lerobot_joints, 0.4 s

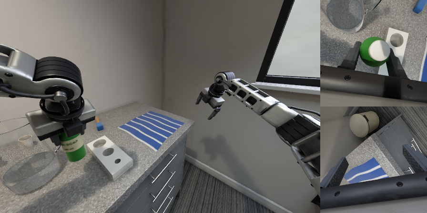R joints 78 61 -53 71 -107 88 -87, 563 -470 407, 42 0 -91, -91 -3 -42, 110. L joints 139 21 -121 108 -82 79 -71, 465 125 463, 47 30 -83, 54 -84 0, 49. Torso joints 374. Base. Head -21 23. Camera 127 -33 667, 86 -33 -39, -36 -93 0
{"right_j1.pos": 78.0, "right_j2.pos": 61.2, "right_j3.pos": -53.1, "right_j4.pos": 71.4, "right_j5.pos": -107.3, "right_j6.pos": 87.9, "right_j7.pos": -87.0, "right_grip.pos": 100, "left_j1.pos": 138.9, "left_j2.pos": 20.5, "left_j3.pos": -121.5, "left_j4.pos": 108.1, "left_j5.pos": -81.9, "left_j6.pos": 79.4, "left_j7.pos": -71.0, "left_grip.pos": 44, "t1.pos": 373.7, "forward.pos": 0.0, "left.pos": 0.0, "turn_left.pos": 0.0, "pan.pos": -20.9, "tilt.pos": 23.0}

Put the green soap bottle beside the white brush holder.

{"right_j1.pos": 78.0, "right_j2.pos": 61.2, "right_j3.pos": -53.1, "right_j4.pos": 71.4, "right_j5.pos": -107.2, "right_j6.pos": 87.9, "right_j7.pos": -87.0, "right_grip.pos": 100, "left_j1.pos": 128.9, "left_j2.pos": 9.1, "left_j3.pos": -122.9, "left_j4.pos": 85.3, "left_j5.pos": -82.0, "left_j6.pos": 80.9, "left_j7.pos": -73.3, "left_grip.pos": 35, "t1.pos": 373.7, "forward.pos": -0.2, "left.pos": 0.0, "turn_left.pos": 0.0, "pan.pos": -20.9, "tilt.pos": 23.0}
